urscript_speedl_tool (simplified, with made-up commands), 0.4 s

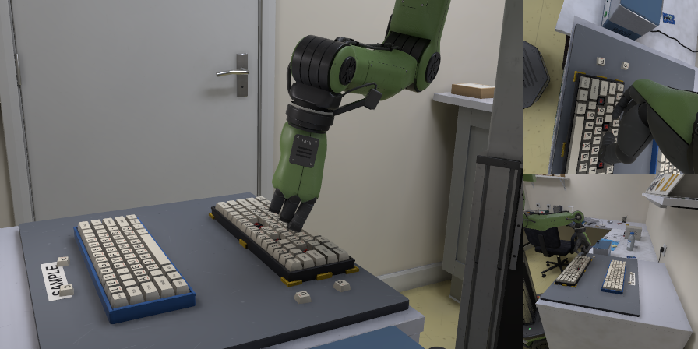R 49 281 788, -17 79 59, -15 57 -81, 14, tips 17 26 107, 17 67 108, 7 44 74, -10 41 66. Base. Camera 364, 0 28 96, 100 -1 0

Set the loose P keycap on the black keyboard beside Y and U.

speedl(in_tool([0.020, 0.042, -0.045, 0.04, -0.19, -0.67]), a=5)
rq_move(217)
set_thumb([0.000, 0.000, 0.000])
set_index([0.000, 0.000, 0.000])
set_middle([0.000, 0.000, 0.000])
set_ring([0.000, 0.000, 0.000])
set_base([0.000, 0.000, 0.000])
